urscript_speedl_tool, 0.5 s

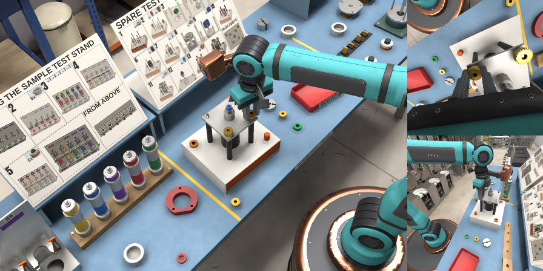R 62 1011 825, 0 100 0, -86 0 -52, 24. Camera 1216, -6 80 60, 100 7 0

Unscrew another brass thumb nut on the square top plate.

speedl(in_tool([-0.001, 0.000, 0.000, -0.01, -0.02, -2.05]), a=5)
rq_move(255)
